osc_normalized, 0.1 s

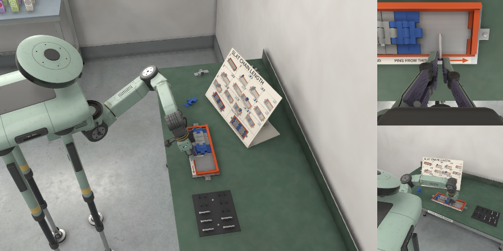R 579 -323 939, 27 -9 -96, -31 -95 0, 8. Base. Camera 70 -1339 2349, 30 61 -73, 90 -44 -1

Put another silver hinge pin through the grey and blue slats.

[0.008, 0.138, -0.006, 0.000, 0.000, 0.000, 1.00, 0.000, 0.000, 0.000]
